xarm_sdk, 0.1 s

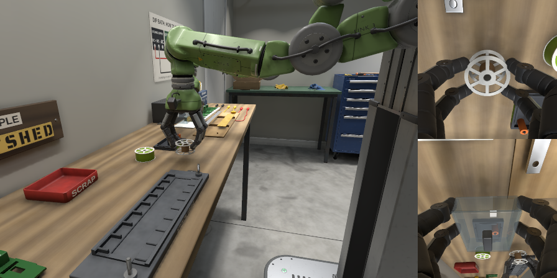R 566 -118 77, 1 35 -94, -100 3 0, 67, tips 18 -42 146, 18 41 146, -18 41 146, -18 -42 146. L 480 141 53, 1 0 -100, 100 -3 1, 42, tips 19 29 146, 18 -29 146, -18 -26 146, -18 25 145. Base. Camera 265 746 267, 22 -93 -31, -97 -23 -1
right.set_servo_cartesian([566.2, -117.8, 76.5, -179.9, 20.2, -91.8])
right.set_gripper_position(450)
right.move_thumb(18.4, -41.8, 146.4)
right.move_index(18.4, 40.9, 146.3)
right.move_middle(-18.4, 40.9, 146.3)
right.move_ring(-18.4, -41.8, 146.5)
left.set_servo_cartesian([480.4, 140.5, 53.4, 179.5, 0.0, 88.1])
left.set_gripper_position(280)
left.move_thumb(18.7, 28.6, 146.2)
left.move_index(18.4, -29.0, 146.0)
left.move_middle(-18.4, -25.5, 145.6)
left.move_ring(-18.4, 25.3, 145.5)
base.move(0.0, 0.0, 0.0)

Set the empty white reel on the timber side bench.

right.set_servo_cartesian([567.1, -118.0, 76.1, -179.9, 20.2, -91.8])
right.set_gripper_position(349)
right.move_thumb(18.4, -2.4, 133.9)
right.move_index(18.4, -14.7, 122.6)
right.move_middle(-18.4, -14.6, 122.6)
right.move_ring(-18.4, 15.9, 120.9)
left.set_servo_cartesian([478.7, 141.4, 32.6, 179.8, -0.2, 88.1])
left.set_gripper_position(182)
left.move_thumb(18.4, 13.4, 141.8)
left.move_index(18.4, -6.6, 139.0)
left.move_middle(-18.4, -8.5, 140.6)
left.move_ring(-18.4, 8.3, 140.4)
base.move(0.1, -0.1, 0.0)
